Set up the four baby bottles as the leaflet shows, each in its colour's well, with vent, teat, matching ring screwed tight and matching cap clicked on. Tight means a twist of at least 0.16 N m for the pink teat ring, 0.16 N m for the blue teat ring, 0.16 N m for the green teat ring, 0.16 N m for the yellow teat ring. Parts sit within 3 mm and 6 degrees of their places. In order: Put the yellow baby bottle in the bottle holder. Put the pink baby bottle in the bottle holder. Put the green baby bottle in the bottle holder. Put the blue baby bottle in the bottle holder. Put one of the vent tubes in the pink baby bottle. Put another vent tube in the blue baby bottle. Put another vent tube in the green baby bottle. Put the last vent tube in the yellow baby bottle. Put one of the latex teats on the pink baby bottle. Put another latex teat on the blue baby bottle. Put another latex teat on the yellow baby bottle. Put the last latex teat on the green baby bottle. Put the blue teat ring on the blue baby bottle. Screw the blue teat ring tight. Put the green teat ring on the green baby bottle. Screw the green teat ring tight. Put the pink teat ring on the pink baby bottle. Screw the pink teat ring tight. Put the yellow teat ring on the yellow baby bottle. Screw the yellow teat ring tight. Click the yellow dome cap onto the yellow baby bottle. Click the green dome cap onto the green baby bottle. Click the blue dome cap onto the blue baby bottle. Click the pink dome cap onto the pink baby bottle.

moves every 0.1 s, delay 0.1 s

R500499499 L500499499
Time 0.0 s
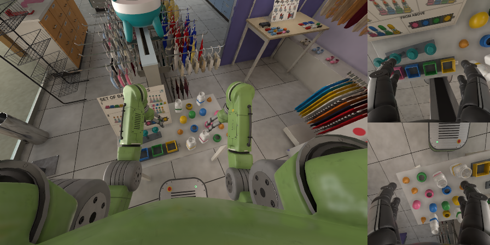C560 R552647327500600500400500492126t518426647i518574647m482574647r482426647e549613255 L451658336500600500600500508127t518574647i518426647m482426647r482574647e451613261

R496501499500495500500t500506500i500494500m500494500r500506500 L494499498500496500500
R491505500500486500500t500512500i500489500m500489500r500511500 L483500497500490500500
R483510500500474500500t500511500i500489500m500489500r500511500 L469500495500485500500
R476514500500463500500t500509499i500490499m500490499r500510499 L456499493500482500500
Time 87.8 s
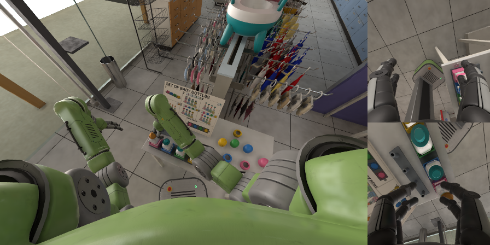C560 R481662331499600500426499433048t519468647i518532646m482531646r482469646e528624274 L395658318500600500569500572127t518574647i518426647m482426647r482574647e438616257

R540506526
R531510521
R522513514
R512511507
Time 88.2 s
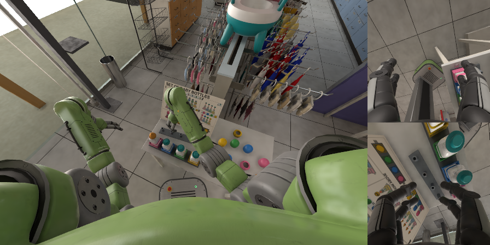C560 R494666340500600499426499433048t519468647i518532646m482531646r482469646e532625277 L395658318500600500569500572127t518574647i518426647m482426647r482574647e438616257

R505507502
hold
R501500499
hold
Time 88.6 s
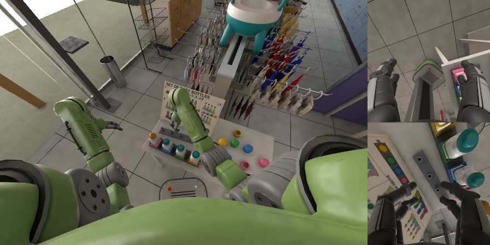C560 R496669341500600500426500433048t519468647i518532646m482531646r482469646e533626277 L395658318500600500569500572127t518574647i518426647m482426647r482574647e438616257

hold
B498502497
B490510489
B480520478
B471530467
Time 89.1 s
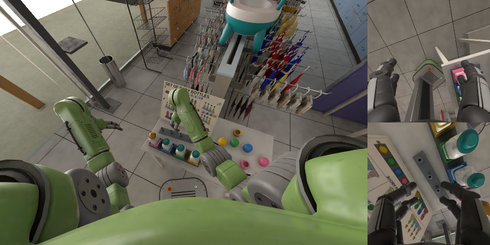C561 R495669340500600499426499433048t519468647i518532646m482531646r482469646e531626272 L394658317499600500569500572127t518574647i518426647m482426647r482574647e436615254

B465538458
B461543453
B459544452
B460542453
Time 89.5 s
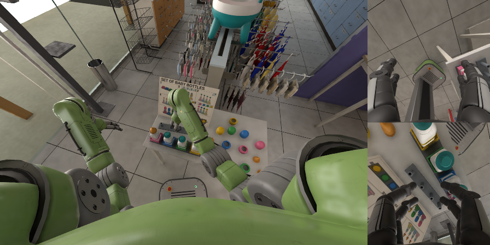C560 R495668341500600500426500433048t519468647i518532646m482531646r482469646e531626274 L394658318500600501569500573127t518574647i518426647m482426647r482574647e437616256

B465537458
B472531466
B481521476
B490510488
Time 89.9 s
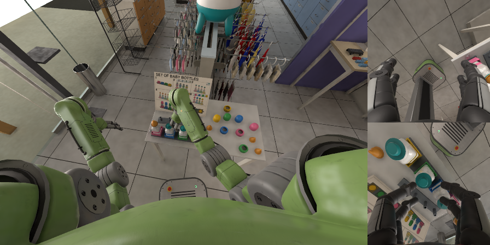C560 R496668342500600500426500433048t519468647i518532646m482531646r482469646e533626277 L395658319500600501569500572127t518574647i518426647m482426647r482574647e439616259

hold
hold
hold
hold
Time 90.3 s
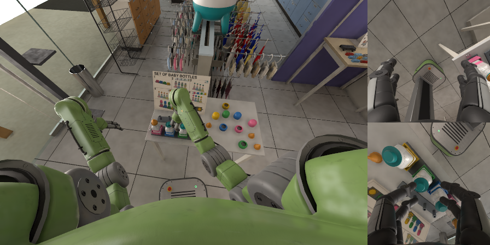C560 R496669341500600500426500433048t519468647i518532646m482531646r482469646e533626276 L395658318500600500569500572127t518574647i518426647m482426647r482574647e438615257

hold
hold
hold
hold
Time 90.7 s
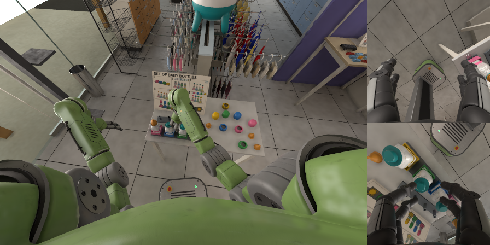C560 R496669341500600500426500433048t519468647i518532646m482531646r482469646e533626277 L395658318500600500569500573127t518574647i518426647m482426647r482574647e439616257

hold
R511500503500499500500t500497500i500503500m500504500r500496500
R522499506500497500500
R535499510500495500500
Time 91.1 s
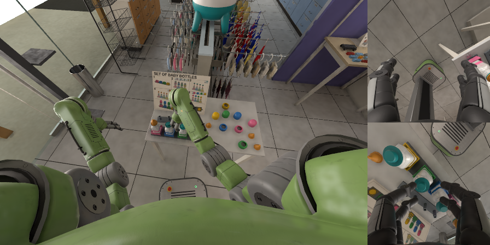C560 R498669342500600500427500432050t519467647i518533646m482533646r482467646e534626276 L395658318500600500569500572127t518574647i518426647m482426647r482574647e438615257

R546499514500493500500
R554500517500492500500
R557502519500492500500
R558506519501492500500
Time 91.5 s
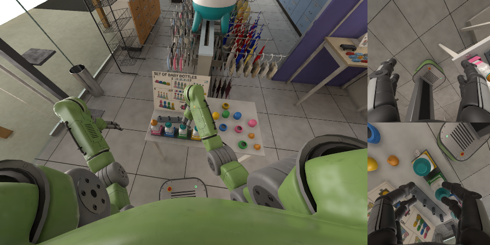C560 R518669349500600499434499425053t519465647i518535646m482535646r482465646e541625278 L395658318500600500569500572127t518574647i518426647m482426647r482574647e438616257

R558510519501492499500
R555518517500492499500
R550526516500493499500
R540535513501494499500
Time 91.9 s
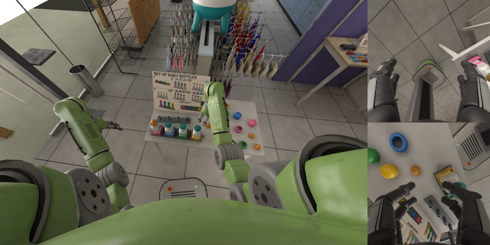C560 R542675357499600499444499417053t519465647i518535646m482535646r482465646e548626282 L394658318500600500569500572127t518574647i518426647m482426647r482574647e438616257

R529540509501495499500
R517538504501496499500
R507531501
R502520500502499500500
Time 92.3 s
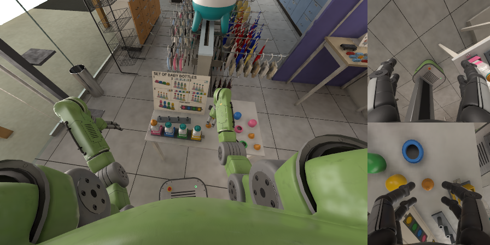C560 R553691361500600499450499413053t519465647i518535646m482535646r482465646e550630284 L394658318500600500569500572127t518574647i518426647m482426647r482574647e438616257

R500510499
R499503499
hold
hold
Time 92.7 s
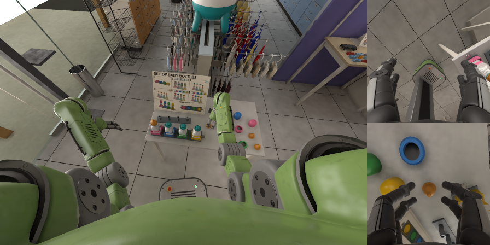C560 R553695361500600500450500413053t519465647i518535646m482535646r482465646e550631284 L394658318500600500569500572127t518574647i518426647m482426647r482574647e438616257

hold
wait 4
R499507499t500506500i500495500m500495500r500505500
R499515499t500511500i500489500m500489500r500511500
R500520499t500512500i500488500m500488500r500511500
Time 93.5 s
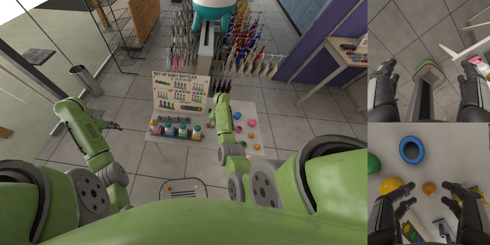C560 R553698361500600500450500413048t519468647i518533647m482533646r482467646e550631284 L394658318500600500569500572127t518574647i518426647m482426647r482574647e438616257

R500522499500500500500t500505500i500495500m500491500r500509500
R501519499t500503500i500495500r500504500
R501514499t500502500m500499500
R501507499t500506498i500492498m500494498r500506498
